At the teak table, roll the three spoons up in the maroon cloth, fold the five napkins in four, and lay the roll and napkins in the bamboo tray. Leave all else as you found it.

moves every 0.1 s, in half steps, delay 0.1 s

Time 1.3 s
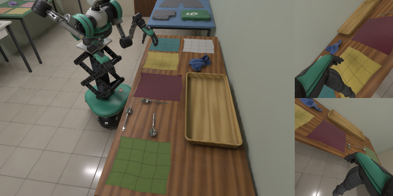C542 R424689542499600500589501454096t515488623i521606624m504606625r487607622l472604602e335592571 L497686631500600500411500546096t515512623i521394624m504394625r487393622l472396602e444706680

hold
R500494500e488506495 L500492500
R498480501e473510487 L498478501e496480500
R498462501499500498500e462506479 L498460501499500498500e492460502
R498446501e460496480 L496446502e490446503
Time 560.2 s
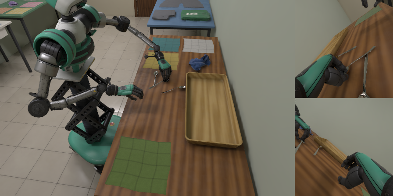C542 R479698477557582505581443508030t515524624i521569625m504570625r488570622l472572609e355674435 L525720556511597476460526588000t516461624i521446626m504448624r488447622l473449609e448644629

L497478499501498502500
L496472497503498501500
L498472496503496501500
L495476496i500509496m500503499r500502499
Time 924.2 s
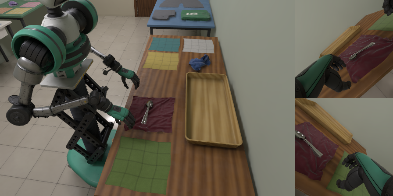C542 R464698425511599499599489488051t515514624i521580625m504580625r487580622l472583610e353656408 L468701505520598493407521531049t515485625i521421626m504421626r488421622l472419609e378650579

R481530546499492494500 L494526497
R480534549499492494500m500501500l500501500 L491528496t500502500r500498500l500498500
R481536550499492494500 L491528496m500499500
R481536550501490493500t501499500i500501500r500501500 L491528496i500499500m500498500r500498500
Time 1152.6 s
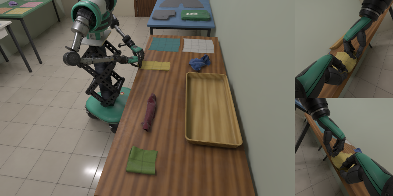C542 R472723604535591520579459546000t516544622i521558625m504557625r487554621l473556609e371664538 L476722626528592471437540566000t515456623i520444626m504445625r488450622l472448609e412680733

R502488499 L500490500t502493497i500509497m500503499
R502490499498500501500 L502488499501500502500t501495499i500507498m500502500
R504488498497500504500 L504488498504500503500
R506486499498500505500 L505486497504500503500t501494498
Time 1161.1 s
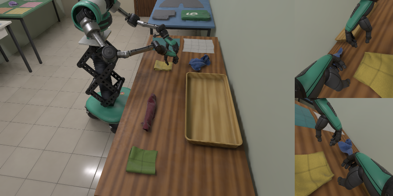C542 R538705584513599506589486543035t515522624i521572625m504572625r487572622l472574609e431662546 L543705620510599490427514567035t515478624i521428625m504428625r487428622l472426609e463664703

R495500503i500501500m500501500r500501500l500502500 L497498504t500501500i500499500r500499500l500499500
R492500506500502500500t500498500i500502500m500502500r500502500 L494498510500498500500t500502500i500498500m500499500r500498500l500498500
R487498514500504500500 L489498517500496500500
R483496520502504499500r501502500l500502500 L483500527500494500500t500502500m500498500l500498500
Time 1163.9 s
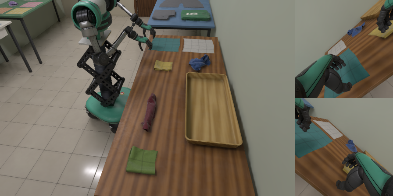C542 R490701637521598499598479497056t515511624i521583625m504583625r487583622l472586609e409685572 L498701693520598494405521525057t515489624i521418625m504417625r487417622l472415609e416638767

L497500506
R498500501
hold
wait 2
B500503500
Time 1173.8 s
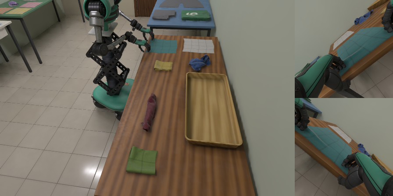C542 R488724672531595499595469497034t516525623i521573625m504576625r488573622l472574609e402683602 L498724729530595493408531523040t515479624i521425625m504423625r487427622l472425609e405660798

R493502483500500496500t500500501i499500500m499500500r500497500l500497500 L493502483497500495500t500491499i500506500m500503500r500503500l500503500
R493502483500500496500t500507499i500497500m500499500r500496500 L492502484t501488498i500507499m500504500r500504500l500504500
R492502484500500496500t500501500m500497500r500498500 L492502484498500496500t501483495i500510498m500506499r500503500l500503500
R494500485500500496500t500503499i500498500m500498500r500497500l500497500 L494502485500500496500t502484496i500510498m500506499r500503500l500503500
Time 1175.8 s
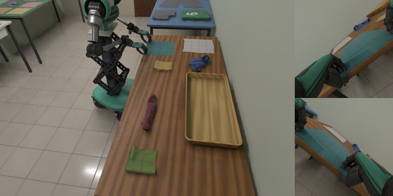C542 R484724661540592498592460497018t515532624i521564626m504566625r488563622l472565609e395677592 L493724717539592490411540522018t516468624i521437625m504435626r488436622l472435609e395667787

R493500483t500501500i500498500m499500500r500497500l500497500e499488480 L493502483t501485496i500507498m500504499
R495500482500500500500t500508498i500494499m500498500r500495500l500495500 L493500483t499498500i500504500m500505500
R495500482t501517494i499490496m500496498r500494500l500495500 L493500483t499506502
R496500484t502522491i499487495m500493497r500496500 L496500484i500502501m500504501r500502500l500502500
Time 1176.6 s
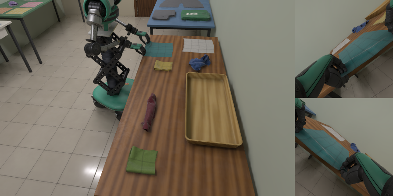C542 R481723654541591498591459497000t515545621i521557624m504558623r488556622l472558609e393672586 L491723710540591490411541522010t515465623i521441625m504439625r488443622l472441609e393671782

R494500485m500498500r500498500l500498500 L495500482t502485494
R495500487t502511495i500489496 L495500487r500501500l500501500
Rt502512495m500497500r500498500l501498500 Lt502489495i499510497
Ri499488496 L499500498r500501500l500501500
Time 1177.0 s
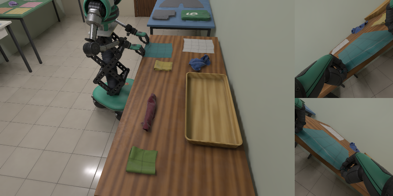C542 R480723651541591498591459497000t515546621i521557625m504557623r488555622l472557609e392670583 L490723707540591490411541522000t515454620i522443624m504444623r488445622l473443609e392672780

Lm500503499r500501500l500501500
Rt502512495r500499500l500499500 Lt502488495i499510496r500502500
Ri499487495m500497499r500499500 Ll500501500
Rt503513494l500499500 Lm501503499l500501500
Rr500499500 Li499511496
Rl500499500 Ll500501500
hold
Lm500504499
hold
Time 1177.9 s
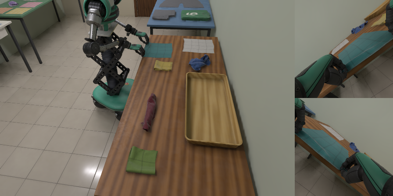C542 R480723651541591498591459497000t515546621i521557625m504556624r488552622l473554609e392670583 L490723707540591490411541522000t515453621i521444625m504445624r488447622l472446609e392672780

R500500500 L500500500
R500498500 L500498500t502488495r500501500
R500494500 L500496500501500502500
R500490500501500502500 L502492499
R502488499 L502490499501500502500
R502486499499500503500 L500488500501500502500t502488495i499512496l500501500
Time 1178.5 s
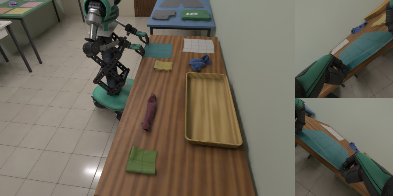C542 R480722651540592499592460497000t515546621i521557625m504555624r488552622l473554609e392669583 L490722707539592490411540522000t515453621i521443625m504445624r488448622l472446609e393672780

R502486499499500503500 L500488500500500504500
R504484500500500504500 L503488501500500504500t502487494
R508486498501500506500 L503486501501500506500m500504498r500501500
R511484499501500506500 L504484500501500506500
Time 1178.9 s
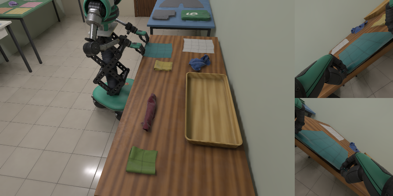C542 R481719651538593498593462497000t515546621i521557625m504555624r488552622l473554609e393669582 L490720707536593490410538523000t515453621i522444625m504445624r488448622l472447609e394672781

R512482498499500507500 L504482500503500505500
R513480500499500507500 L506480499503500505500e523500510
R515480499499500507500 L506480499502500508500
R515480499501500506500 L509478500501500506500
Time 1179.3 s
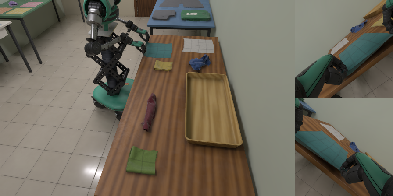C542 R483716651533594498594467497000t515546621i521557625m504555624r488552622l473554609e396669582 L491716707532594492409534523000t515453621i522444625m504445624r488449622l472447609e398672783

R519478497501500506500 L509478500501500506500
R520476499 L513476500
R524472499499500503500 L521472498502500504500
R526472498500500504500 L528472497502500504500
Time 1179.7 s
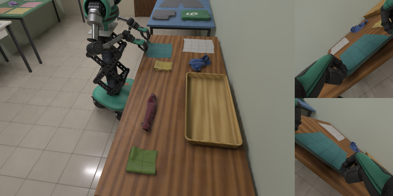C542 R487712651530595499595470497000t515546621i521557625m504555624r488552622l473554609e399669582 L493712707529595492407530523000t515453621i522444625m504446624r488449622l472447609e402672784

R531470495 L532470497502500504500
R532472497500500504500e531500499 L534472496500500504500
R532474497e534500500 L534474496
R532476497499500503500 L534476496500500504500
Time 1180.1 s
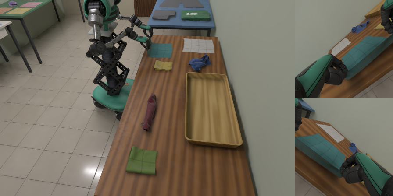C542 R493706650527596499596473497000t515546621i521557625m504555624r488552622l473554609e404670582 L499706706526596493407527523000t515452621i522444625m504446624r488449622l472447609e409675783

R531480495500500504500 L532480497502500504500
R534480496 L534480496502500504500
R534482496502500504500 L534484496502500504500
R534484496500500504500 L534482496500500504500
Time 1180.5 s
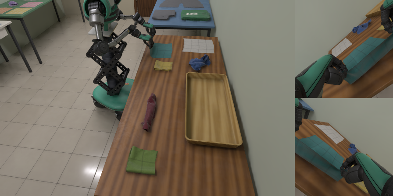C542 R499702649525597499597475497000t515546621i521557625m504555624r488552622l473554609e410670583 L505702706524597494406524524000t515452621i522444625m504446624r488449622l472447609e417677780

R534484496500500504500 L534484496500500504500
R535484498500500504500 L535484498500500504500
R534486496501500506500 L535486498502500504500
R534488496501500506500 L537488497503500505500
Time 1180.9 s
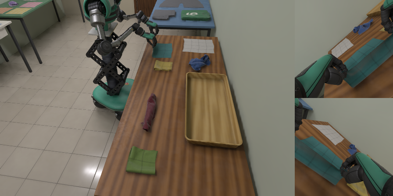C542 R506699648521598499598479497000t515546621i521557625m504555624r488552622l473554609e416671585 L512699705520598494405521524000t515452621i522444625m504446624r488449622l472447609e425679777

R536492495500500504500 L536492495501500506500
R537496497500500504500 L536496495
R537498497500500504500 L534500496502500504500
R536500495500500504500 L534502496503500505500
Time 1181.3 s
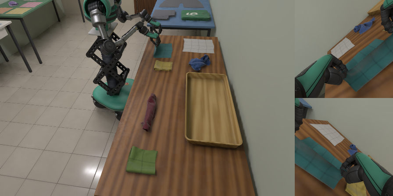C542 R513698648517598499598483497000t515546621i521557625m504555624r488552622l473554609e422671587 L519698704517598495405518524000t515452621i522444625m504446624r488449622l472447609e432680774

R536504495500500504500 L537504497501500506500
R536508495501500506500 L537508497501500506500
R537510497501500506500 L537510497501498506500
R537514497499500507500 L536512495501500506500
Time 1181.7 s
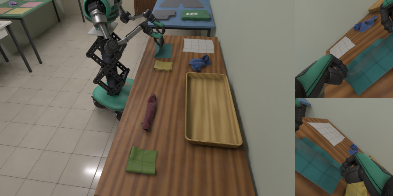C542 R520699647513599500599487497000t515546621i521557625m504555624r488552622l473554609e427671590 L526699703512599497404513524000t515452621i522444625m504446624r488449622l472447609e439680770

R534514496498500505500 L534514496500500504500
R532516497500500504500 L534514496502500504500
R530516498500500504500 L532516497502500504500
R529516496501500506500 L529516496503500505500
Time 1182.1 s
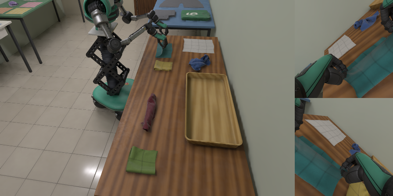C542 R527702646509600499600491497000t515546621i521557625m504555624r488552622l473554609e433671593 L533702702509600498403509524000t515452621i522444625m504446624r488449622l472447609e444679766

R529518496500500504500 L528518497501500506500
R528520497500500504500e521494509 L528520497500500504500
R528524497500500504500 L529526499500500504500
R528526497500500504500 L528528497502500504500
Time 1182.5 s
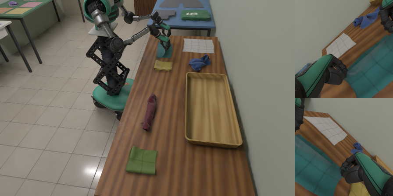C542 R533706646505600499600495497000t515546621i521557625m504555624r488552622l473554609e437670596 L539707702505600498403505524000t515452621i522444625m504446624r488449622l472447609e449678763

R526530498500500504500 L526528498502500504500
R524530499500500504500 L524528499502500504500
R521526498 L521528498500500504500
R519522497499500503500 L519524497
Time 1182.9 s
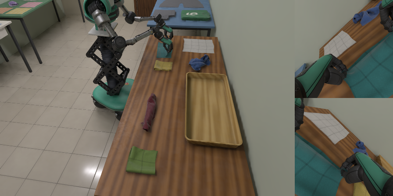C542 R538712645501600500600499497000t515546621i521557625m504555624r488552622l473554609e441670599 L544712701501600500403501525000t515452621i522444626m504446624r488449622l472447609e452678759

R512518498 L512518498501500502500
R509512500 L509510500
hold
hold
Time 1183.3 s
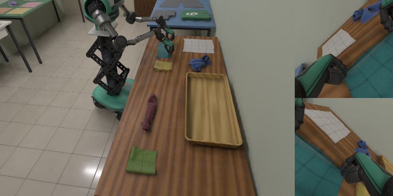C542 R540716645500600499600500497000t515546621i521557625m504555624r488552622l473554609e443669602 L547716701500600500403500525000t515452621i522444626m504446624r488449622l472447609e454677757

R500498500
hold
L500500500
R500502500 L500504500
R500506500 L502508499
R499514498 L504512498
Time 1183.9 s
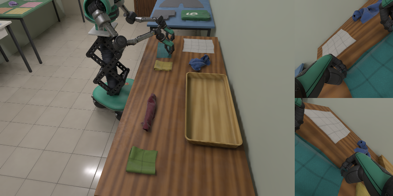C542 R540716645501600499600499497000t515546621i521557625m504555624r488552622l473554609e443670602 L547716701500600500403500525000t515452621i522444626m504446624r488449622l472447609e454677757

R501518497 L505516497
R501520497 L505518497
R502516499 L505516497
R502512499t502511496i499488496l500501500 L506510499t502490496i498511496m501503499r500499500
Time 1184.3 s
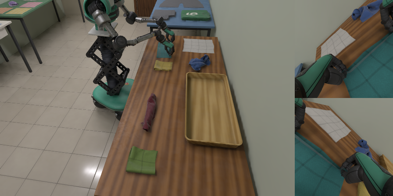C542 R541719644500600499600500497000t515546621i521557625m504555624r488552622l473554609e442670603 L548719701500600500403500525000t515452621i522444626m504446624r488449622l472447609e455677756

R504506498t501502500i500493498m500500501r500503500l500503500 L506504499t501499499i499506497m500501500r500496500l500497500
R504502498t500490503i500502500m500505502r500508500l500508500 L505502497t501511503i499497499m500495501r500491500l499492500
R506498499t500486503i500505500m500506502r500509500l500508500 L505500497t501515504i500495500m500493502l501493500
R507498501t501485503i499506500m500506501r500508500l500507500 L505498497t501516504i500494500m500493501r500492500l500493500
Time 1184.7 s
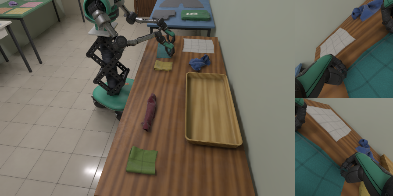C542 R541721644500600499600500497000t515545622i521556626m504556625r488555622l472557609e443670603 L549721700500600500403500525000t514454621i521443625m504445624r488445622l472444609e455677755

R507498501t500488501i500508500m500506500r500507500l500507500 L506498499t500513502i500493501m500493501r500493500l500492500
R507498501t500495500i500503500m500503500r500503500l500504500 L506500499t500506500i500496500m500496500l500494500
R509498500t500494500i500506500m500506500r500506500l500507500 L508500498t500506500i500494500m500494500r500493500l500492500
R509498500t500498500i500503500m500503500r500503500l500503500 L508498498t500502500i500497500m500497500r500497500l500497500
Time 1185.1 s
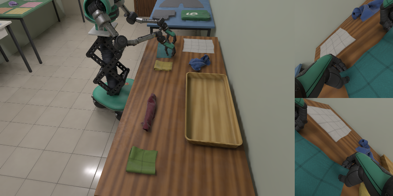C542 R543721644500600499600500497020t515529624i521564625m504564625r488564622l472566609e444670604 L550721700500600500403500525020t515471625i521436625m504436626r488436622l472434609e456677754

R508496498t500495500i500505500m500505500r500505500l500505500 L508496498t500504500i500495500m500495500r500495500l500495500
R508492498r500503500 L509492500t500503500
R510488497t500496500i500504500m500504500r500504500l500504500 L509488500t500504500i500496500m500496500r500496500l500496500
R509486500t500497500i500503500m500503500r500504500l500504500 L509486500t500504500i500497500m500497500r500497500l500497500
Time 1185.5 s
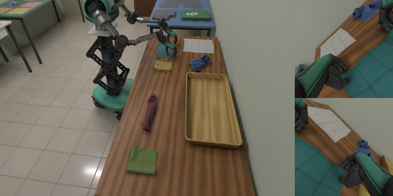C542 R544720644500600499600500497029t515525624i521569625m504569626r488569622l472571609e445669605 L552720700500600500403500525029t515475625i521431625m504431625r488430622l472428609e458676753

R506484499t500497500i500503500 L506486499
R504480498i500502500m500502500r500502500l500502500 L504480500i500498500m500498500r500498500l500498500
R501476497501498502500 L500474500500504500500
R496470497501496502500t500498500i500501500m500502500r500501500l500501500 L497466504500508500500t500502500i500498500m500498500r500498500l500498500
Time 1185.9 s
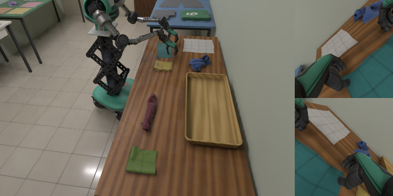C542 R546717644501600499600499497035t515522624i521572625m504572626r488573622l472575609e446668605 L553717699500600500403500525036t515478625i521428625m504428626r488427622l472426609e459675753

R494466497500494500500i500501500r500501500l500501500 L494462505500512500500i500499500r500499500
R493466495500492500500i500502500r500502500l500502500 L494462505500514500500i500499500r500499500
R493470495500492500500i500501500r500501500 L491470505500516500500t500501500r500499500l500499500
R492474493500492500500l500501500 L491482505500518500500
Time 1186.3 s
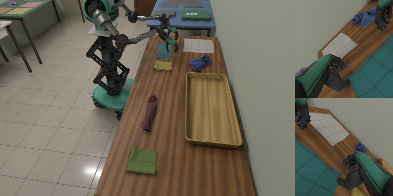C542 R545711643500600500600500501038t515520624i521574625m504574626r487574622l472576609e446667602 L553710700500600500405500532039t515480625i521426625m504426626r488426622l472424609e460674756

R489480492500492500500 L491492505500520500500
R485486490500494500500 L491498505499520503500
R482488487500494500500 L489500506501522502500
R477490483502492499500i500499500l500499500e482492469 L489502506501524502500e503490523
